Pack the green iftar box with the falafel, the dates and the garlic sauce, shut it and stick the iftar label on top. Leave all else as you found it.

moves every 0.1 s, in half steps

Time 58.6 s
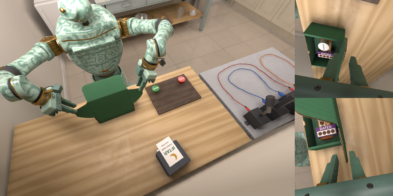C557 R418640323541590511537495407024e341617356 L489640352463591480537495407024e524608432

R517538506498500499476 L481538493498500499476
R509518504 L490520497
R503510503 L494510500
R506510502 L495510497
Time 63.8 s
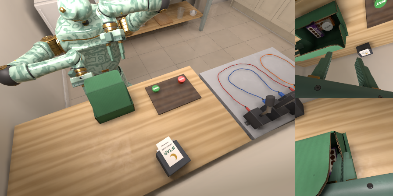C557 R424656348527568432406502465002e342615357 L464619382515579441594470483050e519583448

L463490445524548471500
L456498437524550473500
L455502435524550473500
L456506437522550473500
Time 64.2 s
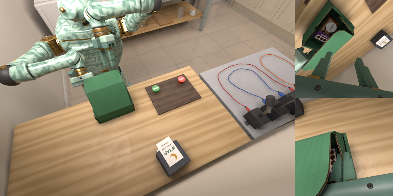C557 R424656348527568432406502465002e342615357 L455618370512586451573459445050e507580437

L460512440522548473500
L469522444521546474500
L484546459518540478500
L498566475513532483500
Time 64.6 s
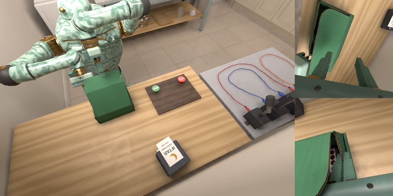C557 R424656348527568432407502464002e342615357 L448623359514591461542459419050e495581427

L504564493506518491500
R501508498503500503524 L499546504
L498524508
hold
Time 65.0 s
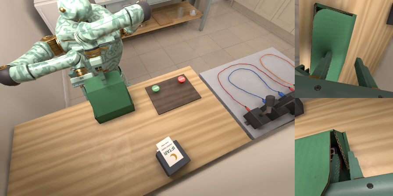C557 R423657348527568432407501464026e342616357 L448632358515591462534459415049e496584424

R501498496
R500494500
R496484509e501480504
R489472520e497458512
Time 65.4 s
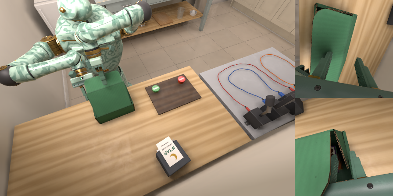C557 R423657349527569432407501463026e342614357 L448632358515592462534460415049e496584424

R474454530506502500500e477446519
R457446532511500499500e449454522 L502512501
R439458505518496494500 L498520506
R431476470527492492500 L495520513
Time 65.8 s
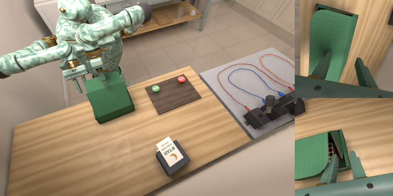C557 R415648354529572437408505462026e331608361 L448634359514592463534460415050e496585424

R448484431537490491500 L492526516
R477488407546486489474 L493526519
R506498406551482488500 L493526519
R527508418553482487500 L494524517
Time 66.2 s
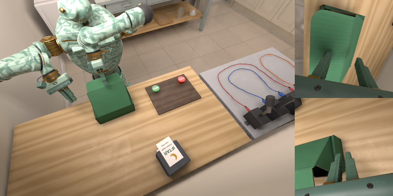C557 R409646336540585466413525458000e317618364 L446640363515591462534460415050e498586424

R550520434555482485500 L497514512
R565528449555480485500
R571532456553480487500
R574530461551482488500
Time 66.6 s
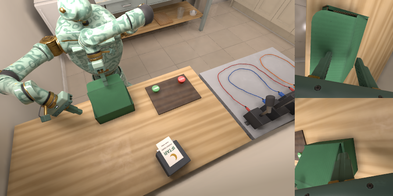C557 R420651324551585509423550462000e333624357 L446642364515592462534460415050e498587424

R577534474546484489500
R580538486540486490500
R582542503529490493500
R586546520519494497500
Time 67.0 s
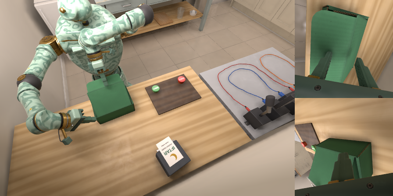C557 R436659319556574538431567472000e360628354 L446642364515592463534460415050e498587424

R584550534511496499500
R579548539
R563540535
R544528528
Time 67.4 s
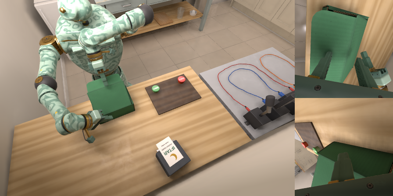C557 R453670326555571543432568474000e374633357 L446642364515592463534460415050e498587424

R527516517
R513506507
hold
hold
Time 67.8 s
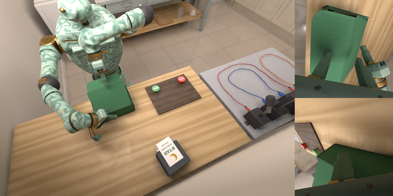C557 R456672328556572542432568474000e376635357 L446642364515592463534460415050e498587424

hold
R501502511498500499500 L499514504498500499500
R503506521496498499500 L497528503497498497500
R504508524 L498536501
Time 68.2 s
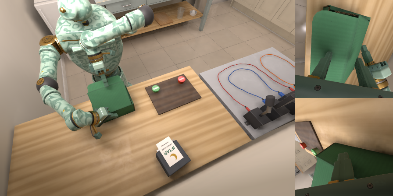C557 R457673331555572542432568472000e373636357 L446645365516591462535458416050e498588423

R505506522499498498500 L501538496498498499500
R502504515499500498500 L508530484
L514520471
L515512465
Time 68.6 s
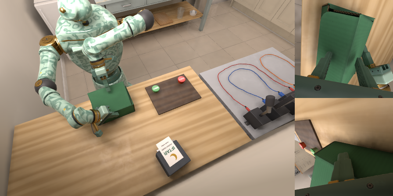C557 R458673333557572540433569471000e370638356 L447651361516591462535459416051e499591420

L515506467
L510502478
hold
hold
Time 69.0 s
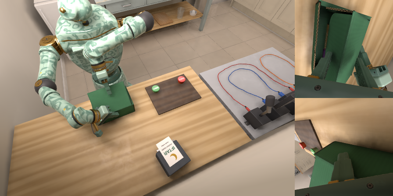C557 R458673333557572540433569471000e370638356 L449652357516591462535459416050e498593419

hold
L502508492497500497500
L503518488
L500526494
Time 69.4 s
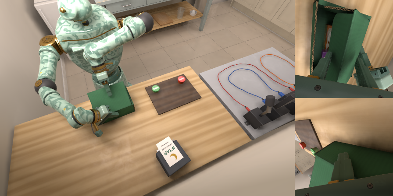C557 R457673333557572540433569471000e370638356 L449654356517591461535458416050e498593418

L497526503
L495526511
L492528514
L492528516506500502500
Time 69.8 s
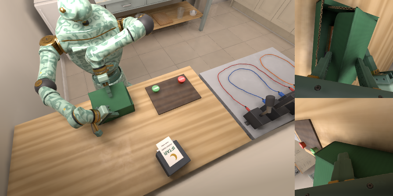C557 R457673333557572541433569471000e370638356 L448659358517590460535457417051e498596417

L491526520511500505500
L490526524516500508500
L489526528518500509524
L490526524517500506500
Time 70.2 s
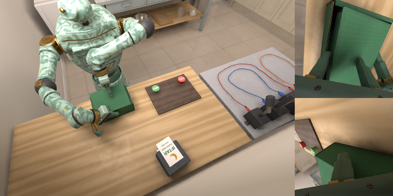C557 R457673333556572541433569471000e370638356 L446664363513594470537467413071e499599416

L491528518515500506500
R500500500 L494538515513500505500
R499500498 L495544513
R490488491 L497542510508500502500
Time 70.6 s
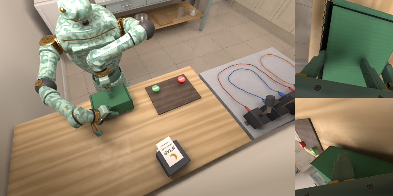C557 R457673333556572541433569471000e370638356 L445666364511596474538472412074e500600415

R477472484
R461452473
R446438469498500501500 L497530510
R431432480491498502500 L496514509
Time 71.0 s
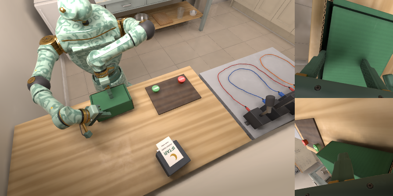C557 R448662328556573540433568470000e366632355 L445666364511596475538472412074e500601415

R420436498483498504500 L498494508
R415446517471498507500 L509460496500500500500
R416452538465496507500 L528430478492500498500
R421456550461494508500 L558442451483500494500
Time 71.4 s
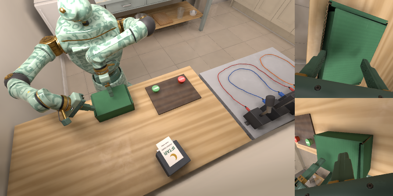C557 R430651333552582524431557455000e344625355 L449657361511595472537470412075e500597418

R433464553458494510500 L585472427473498491484
R465476557456496511500 L599494414470498490500
R498484564454496511500 L603498413470498490500
R519492554463496509500 L603500413470498490500
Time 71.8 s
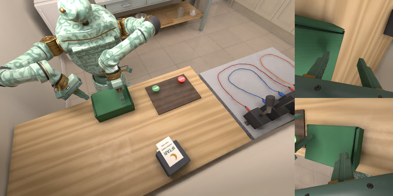C557 R425646345545589496429533438000e331618358 L470656343518587454536450421060e507599421

R521498539475496508500 L603502413468498488500
R514502518486498505500 L602502411468498488500
R504500507 L599500412468498490500
L599498414468498490500
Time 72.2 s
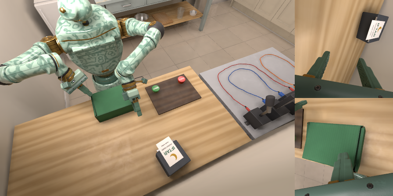C557 R427646348542590489429526435000e334615358 L491656324525573436533431435060e512606421

L600498416468498490500
L592498423471498491500
L579500434473498491500
L559498449479498493500
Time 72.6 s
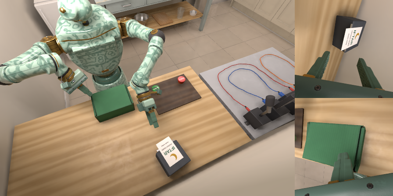C557 R427646348542590489429526435000e334615358 L509656308530557424529418450060e514616419

L540498467485500494500
L519498484
L505498495
hold
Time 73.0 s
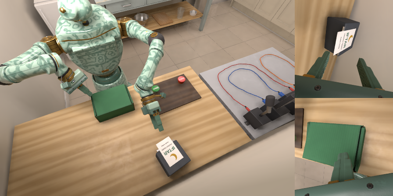C557 R427646348542590489429526435000e334615358 L513656304531553421527416454060e513619417

hold
hold
hold
R510506511
R521514524
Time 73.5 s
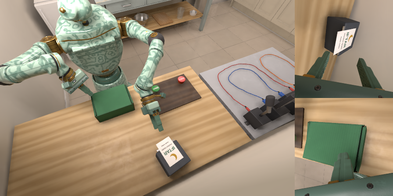C557 R429647350542590489429526435000e335615358 L513656304531553421527415454060e513619417

R536524538500502500500
R545534549500504500500
R547540551498504499500
R543544548499504498500
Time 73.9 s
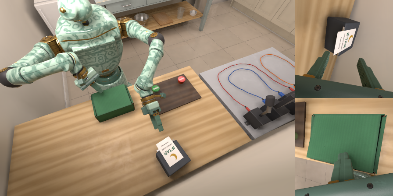C557 R438655359542590488427525437000e343617356 L513656304531553421527416454060e513619417

R529542532
R512534516
R503518505
hold
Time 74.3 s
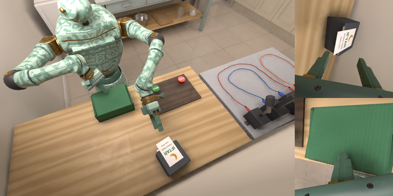C557 R441661362543590488427526437000e347621355 L513656304531553421527415454060e513619417

hold
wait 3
R498502499
hold
hold
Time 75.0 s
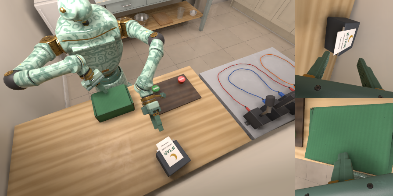C557 R441661362543590488427526437000e347621355 L513656304531553421527415454060e513619417

R500500500
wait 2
R500502500
R500506500
R500508500
R500508500
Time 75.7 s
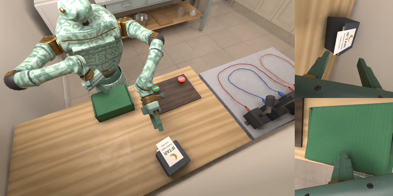C557 R441662362543590488427526437000e347622355 L513656304531553421527415454060e513619417

hold
hold
hold
R500502500
R500506500
